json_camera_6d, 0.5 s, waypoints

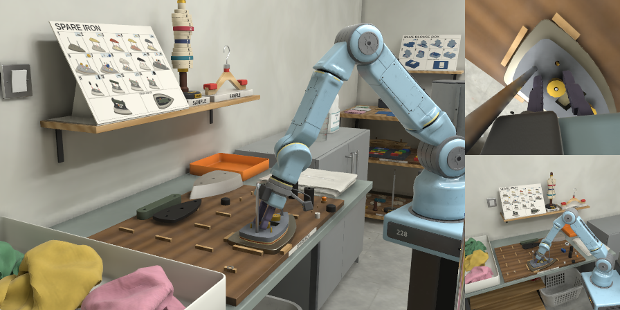R 79 176 1252, -38 92 5, -35 -19 92, 30. Base. Camera 513, 0 -98 -22
{"arm": {"position": [0.079, 0.176, 1.252], "rotation": [-0.853, -0.334, -0.400, -0.353, -0.195, 0.915], "gripper": 0.030}, "base": [0.000, 0.000, 0.000]}

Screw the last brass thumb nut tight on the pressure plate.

{"arm": {"position": [0.100, 0.173, 1.265], "rotation": [-0.853, -0.337, -0.400, -0.352, -0.196, 0.915], "gripper": 0.029}, "base": [0.000, 0.000, 0.000]}
